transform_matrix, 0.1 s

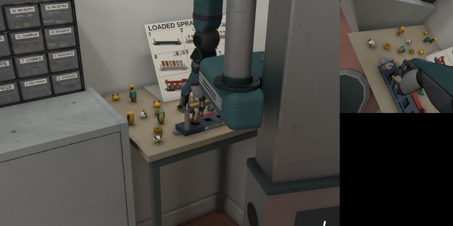R 319 142 59, -31 -32 -89, 69 57 -44, 9, tips 17 50 119, 23 73 99, 5 73 105. Base. Camera -708 412 551, 90 -15 -42, -17 -98 -2
matrix: -0.658 0.688 -0.307 0.319 0.751 0.575 -0.324 0.142 -0.046 -0.444 -0.895 0.059; gripper: 0.009; thumb: 0.017 0.050 0.119; index: 0.023 0.073 0.099; middle: 0.005 0.073 0.105
base: 0.000 0.000 0.000

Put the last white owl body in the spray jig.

matrix: -0.616 0.729 -0.298 0.319 0.786 0.549 -0.284 0.142 -0.044 -0.409 -0.911 0.052; gripper: 0.000; thumb: 0.018 0.058 0.114; index: 0.023 0.072 0.099; middle: 0.005 0.072 0.105
